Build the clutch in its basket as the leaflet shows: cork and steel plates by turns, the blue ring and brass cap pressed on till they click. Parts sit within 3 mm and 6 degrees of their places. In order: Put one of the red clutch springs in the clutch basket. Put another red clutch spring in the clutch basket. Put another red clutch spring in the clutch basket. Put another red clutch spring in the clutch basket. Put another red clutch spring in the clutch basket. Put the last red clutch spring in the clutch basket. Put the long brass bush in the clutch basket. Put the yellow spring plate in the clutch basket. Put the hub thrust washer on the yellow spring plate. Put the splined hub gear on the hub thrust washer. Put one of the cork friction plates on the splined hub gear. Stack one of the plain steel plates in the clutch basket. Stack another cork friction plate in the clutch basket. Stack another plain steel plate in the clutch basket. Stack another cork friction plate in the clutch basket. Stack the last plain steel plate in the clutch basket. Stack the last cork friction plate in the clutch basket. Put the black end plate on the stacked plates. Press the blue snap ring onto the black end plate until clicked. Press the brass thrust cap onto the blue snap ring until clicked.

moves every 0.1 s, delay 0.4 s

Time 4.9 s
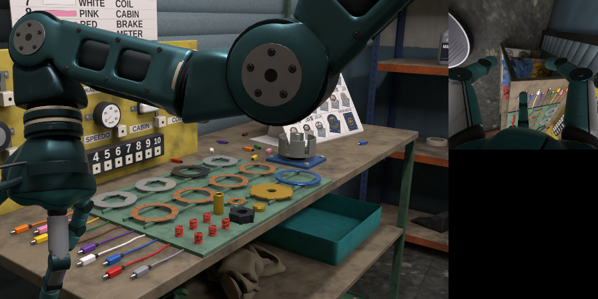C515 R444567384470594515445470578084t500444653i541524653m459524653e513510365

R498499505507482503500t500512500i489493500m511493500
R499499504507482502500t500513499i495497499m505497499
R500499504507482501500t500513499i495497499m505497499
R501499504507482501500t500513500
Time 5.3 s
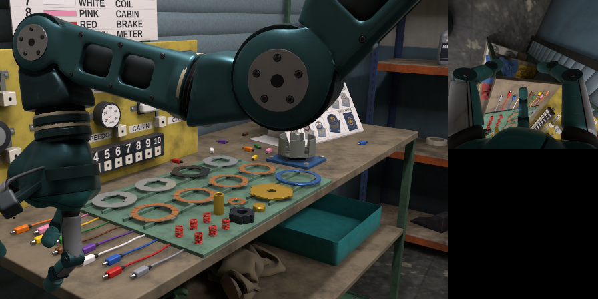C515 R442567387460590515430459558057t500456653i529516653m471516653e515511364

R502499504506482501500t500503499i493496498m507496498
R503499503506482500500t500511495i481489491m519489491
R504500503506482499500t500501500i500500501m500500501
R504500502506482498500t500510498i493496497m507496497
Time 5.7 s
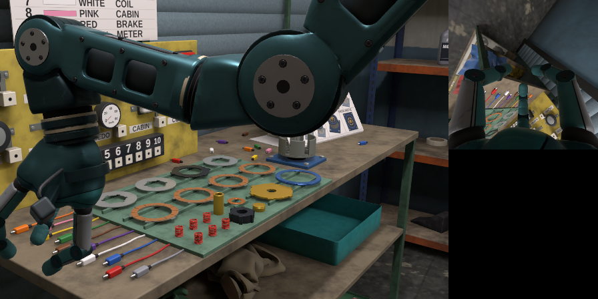C515 R442566388454588513419453534034t500473652i521512652m479512652e516512364

R505500503506483497500t500496503i510506505m490506505
R507500502506483497500t500498502i507504503m493504503
R508500502506482496500
R509500503506482496500
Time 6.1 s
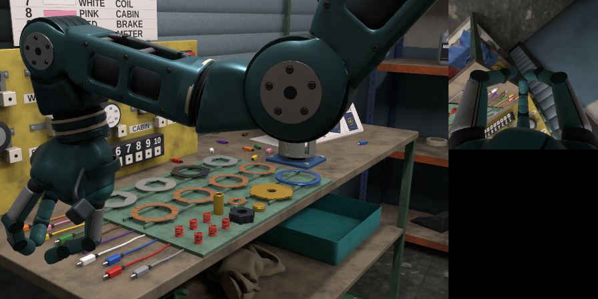C515 R443566390452588507413452508018t500479651i513508650m487508650e517513363

R510500503505482495500
R512501503505483494500
R512500503505483493500
R513500503505483493500
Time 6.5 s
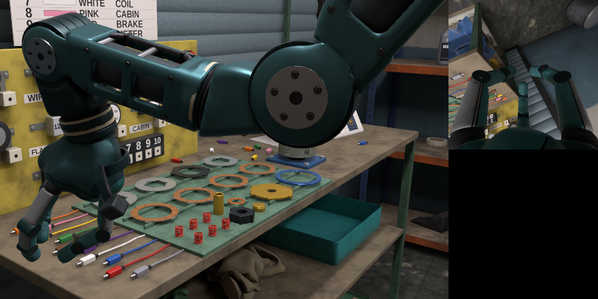C515 R447566391455589503412457481029t500477653i519511653m481511653e518514362

R514500504505483492500
R516499504504484492500
R516498504504484491500
R517498505504485490500
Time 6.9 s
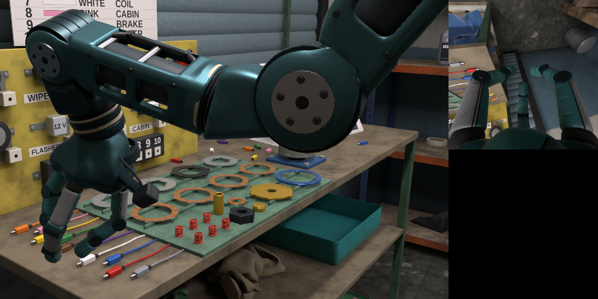C515 R451566392462593499415465460029t500477653i520511653m480511653e519515362

R518499505504485490500
R519498506504485490500
R519497506503485489500
R518496506503487489500
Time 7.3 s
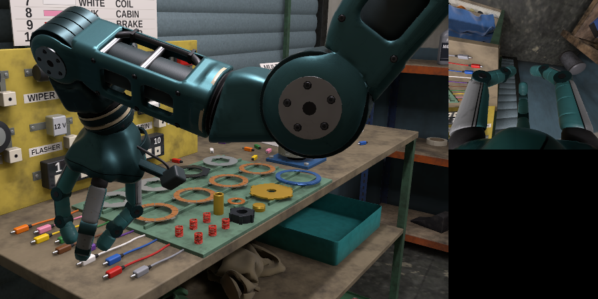C515 R459566393476597497425480437029t500477653i520511653m480511653e520516361

R516496505503489490500
R513497504502492492500
R508498502501495495500
R504499501
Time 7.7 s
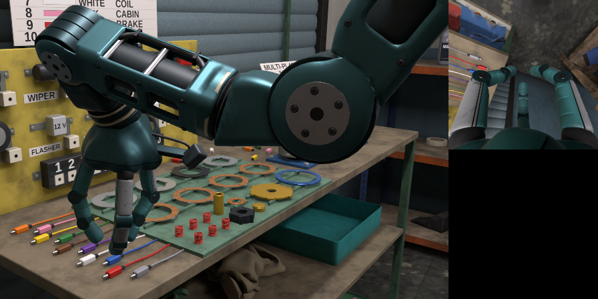C515 R466565395490599498437492423029t500477653i520511653m480511653e522517361

R501500500500499499500
hold
hold
hold
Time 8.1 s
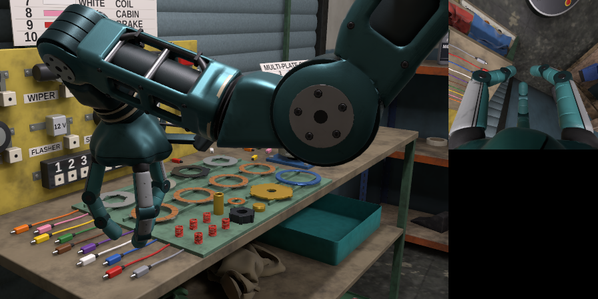C515 R471564397500600500445500417029t500477653i520511653m480511653e523518360

B500500496
B500500484
B500500467
R501500502 B500500451
R502500502 B500500439
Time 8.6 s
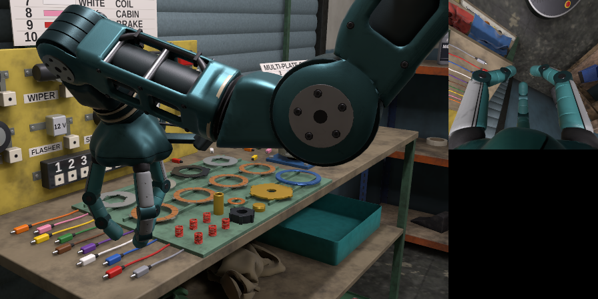C515 R471564397500600500445500417029t500477653i520511653m480511653e522518360

B500500431
B500500426
B500500426
B500500430
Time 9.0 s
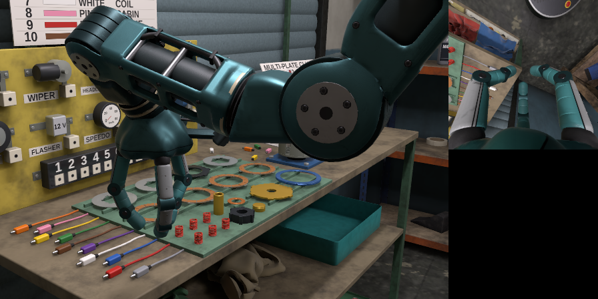C515 R481564409500600500435500424029t500477653i520511653m480511653e527518366

B500500438
B500500450
B500500464
B500500481
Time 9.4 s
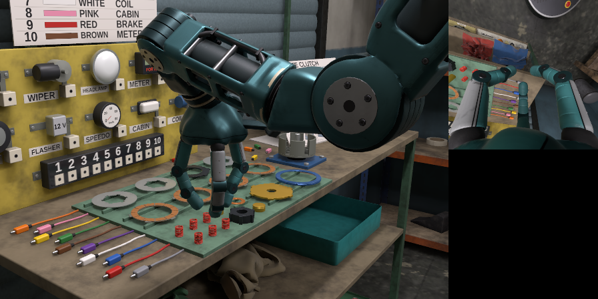C515 R501564425500600500420500439029t500477653i520511653m480511653e537518373

B502500494
R498500499 B506500501
B513500502
B521500501
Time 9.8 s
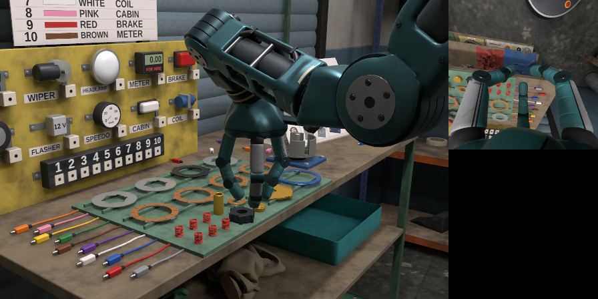C515 R512564432500600500414500449029t500477653i520511653m480511653e542518376

R502501503500500500500 B528500500
B534500500
B540500500
R500500501 B546500500
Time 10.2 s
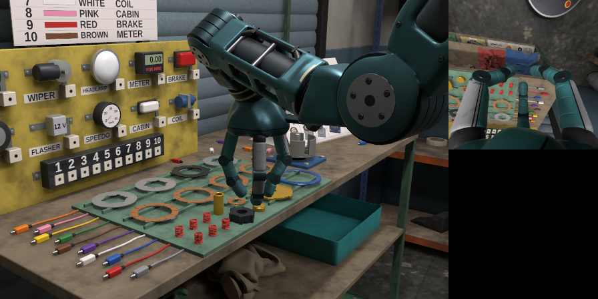C515 R513564435500600500414500449029t500477653i520511653m480511653e543518381

B551500500
R500500501 B556500500
B561500500
B565500500
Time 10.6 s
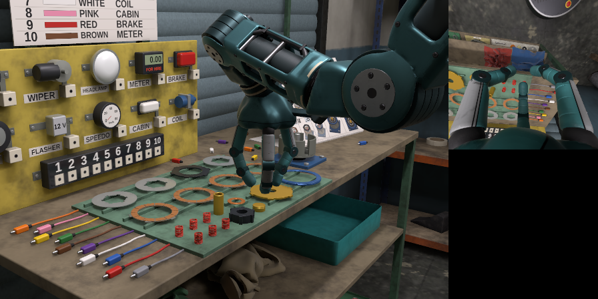C515 R518564451500600500414500449029t500477653i520511653m480511653e548518396

B569500500
B572500499
B574500499
B575500500
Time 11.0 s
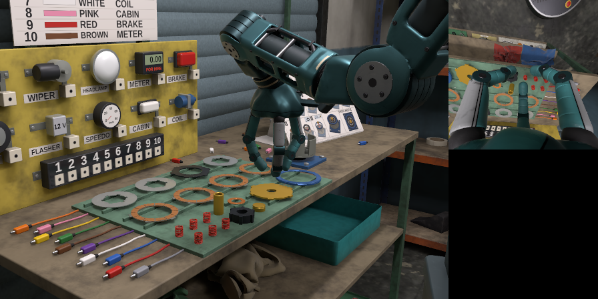C515 R525564475500600500414500449029t500477653i520511653m480511653e556518419

B576500500
B577500500
B578500499
B576500500
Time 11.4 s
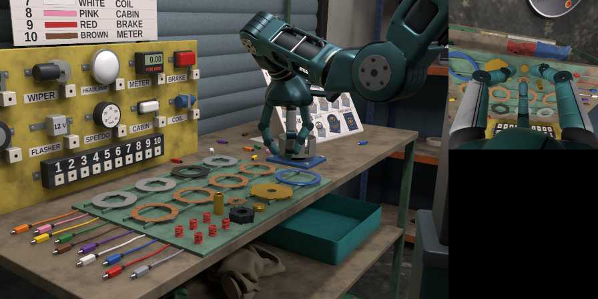C515 R534564500500600500414500449029t500477653i520511653m480511653e563518441

B574500500
B572500500
B570500499
B566500499
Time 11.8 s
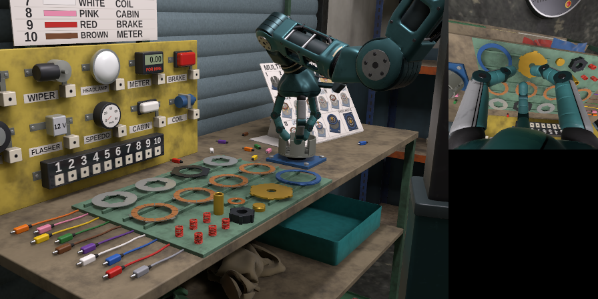C515 R544564534500600500414500449029t500477653i520511653m480511653e575518478

B562500500
B558500500
B553500500
B548500500
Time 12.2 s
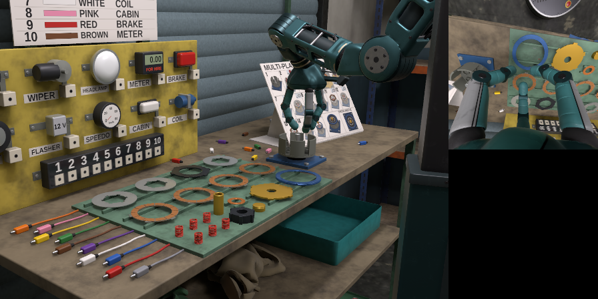C515 R553564562500600500414500449029t500477653i520511653m480511653e583518506

B542500500
B536500500
B529500500
B523500500
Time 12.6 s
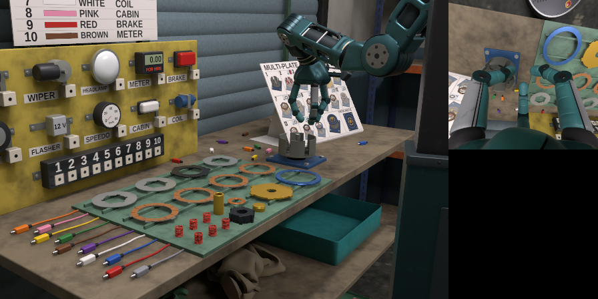C515 R560564583500600500414500449029t500477653i520511653m480511653e590518527

B516500500
B509500500
B503500501
B500500507
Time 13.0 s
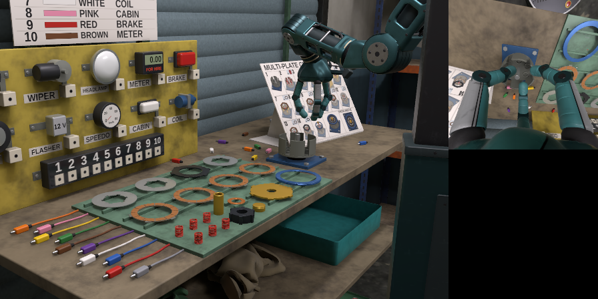C515 R564564596500600500414500449029t500477653i520511653m480511653e594518540

B499500515
B499500525
R499500500 B500500533
B500500541
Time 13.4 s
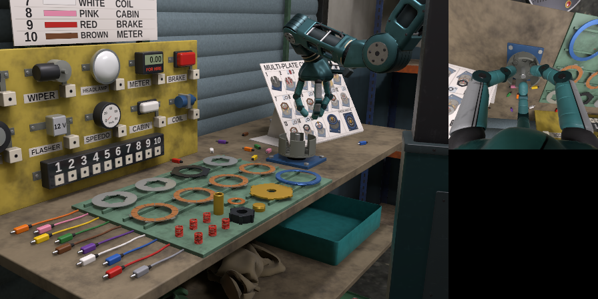C515 R564564597500600500414500448029t500477653i520511653m480511653e595518542

B500500549
B500500556
B500500563
B500500568
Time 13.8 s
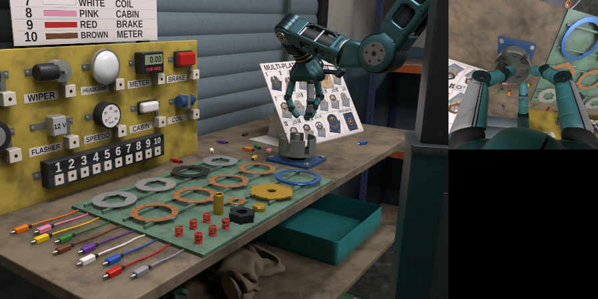C515 R555564592500600500419500441029t500477653i520511653m480511653e590518539

R500500499 B500500573
B500500578
B500500582
B500500584
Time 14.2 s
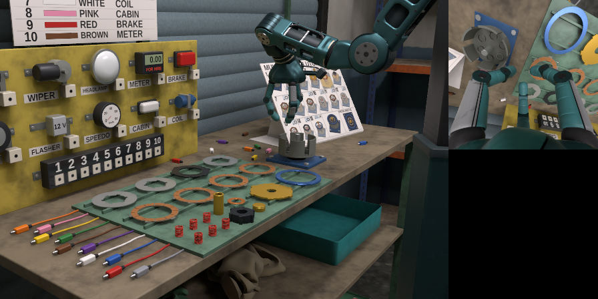C515 R538564579500600500431500428029t500477653i520511653m480511653e582518533

B500500586
B500500588
R500500500 B500500588
B500500587
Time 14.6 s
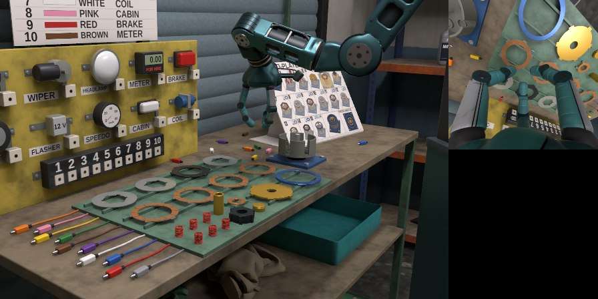C515 R520564558500600500449500414029t500477653i520511653m480511653e573518523

B500500585
B500500583
B500500579
B500500574
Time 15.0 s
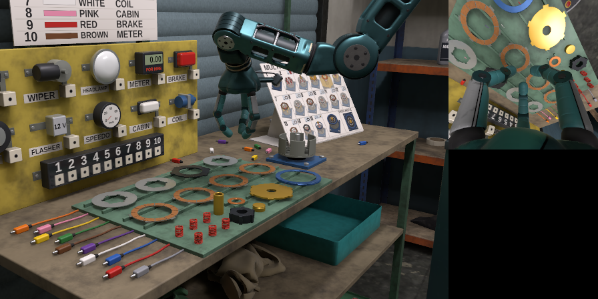C515 R507564531500600500472500404029t500477653i520511653m480511653e567518511

B500500569
B500500564
B500500557
B500500550
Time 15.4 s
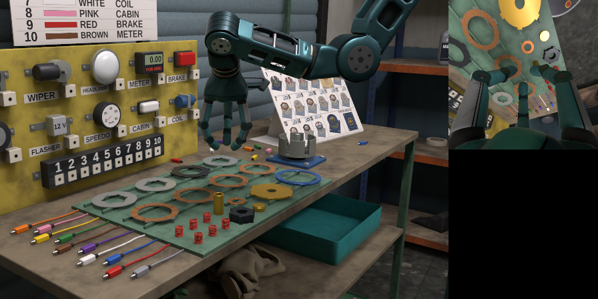C515 R500564504500600500495500400029t500477653i520511653m480511653e563518498

B500500542
R500500501 B500500535
B500500526
B500500517
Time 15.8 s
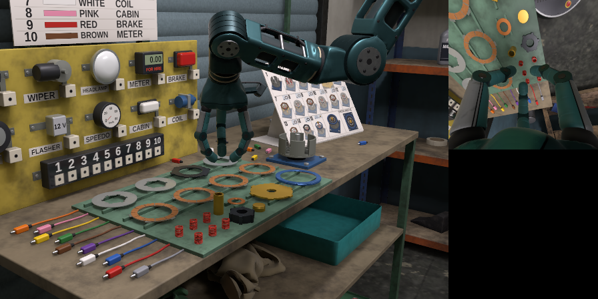C515 R500564484500600500512500401029t500477653i520511653m480511653e563518489

R500500501 B500500508
B504500503
B511500500
B515500499
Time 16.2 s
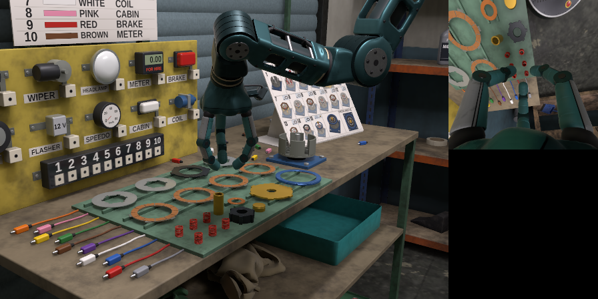C515 R501564474500600500520500402029t500477653i520511653m480511653e563518484

B511500499
hold
hold
hold
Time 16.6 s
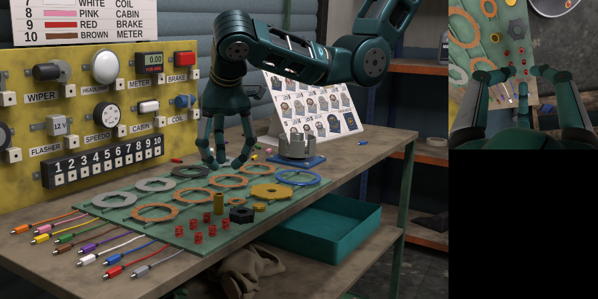C515 R499564476500600500520500402029t500477653i520511653m480511653e561518486

R503498498
hold
hold
R497505502500497500500
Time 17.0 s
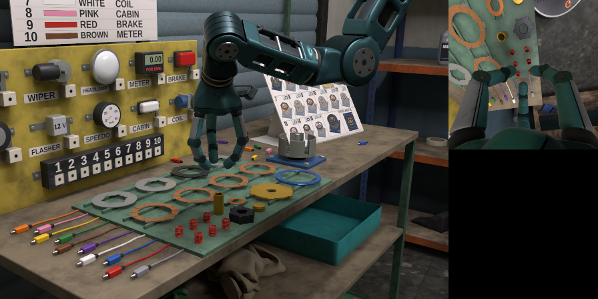C515 R497564477500600500520500402029t500477653i520511653m480511653e560518487

R499508502499494500500
R500511502499490501500
R498513503499487502500
R496515505498484502500
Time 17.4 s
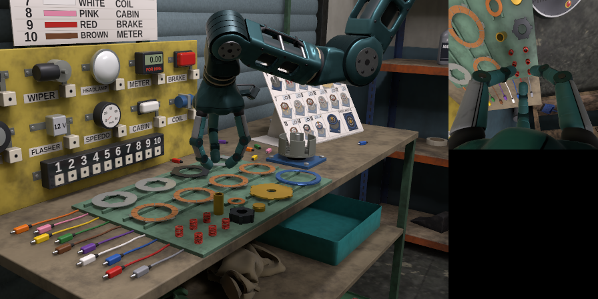C515 R497564477500600500521500402029t500477653i520511653m480511653e560518487

R495517506498482501500
R494518506498481501500
R495518506498480501500
R496517506497480502500
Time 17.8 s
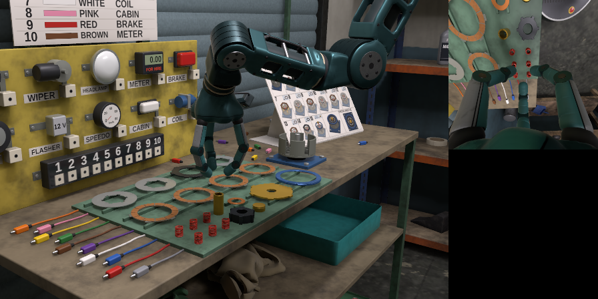C515 R496570478499600498538499408029t500477653i520511653m480511653e563520489

R496517506497481502500
R496517505498483502500
R496516504498485501500
R497514503498489501500
